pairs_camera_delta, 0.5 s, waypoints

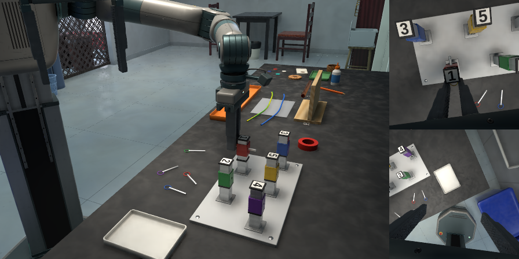R -200 -108 592, 3 91 42, -87 23 -44, 128. L 107 39 897, 4 91 42, -43 39 -81, 19. Camera 505, -3 -91 -41

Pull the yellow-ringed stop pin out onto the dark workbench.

R: position x=+0 y=+0 z=+0 rotation rx=+0.0 ry=+0.0 rz=-0.1 | L: position x=-11 y=-2 z=+4 rotation rx=-0.1 ry=-0.6 rz=+0.3 grip=-19
